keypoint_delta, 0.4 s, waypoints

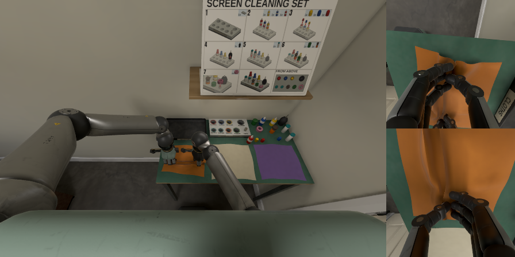R 32 769 316, 1 100 -1, 0 1 100, 0, tips 0 -8 145, 23 6 146, 0 8 147, -23 6 146. L -129 769 325, 0 100 0, 0 0 100, 0, tips 0 -1 141, 23 -4 145, 0 -17 147, -23 -3 145. Base. Head 0 54. Camera 787, 0 81 58, 100 0 0

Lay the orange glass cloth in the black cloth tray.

R500497500500499471501499534t500481500i500519501m500517500r500519500 L498499498501501598500499400t500562500i500449500m500458497r500448500 B500500500
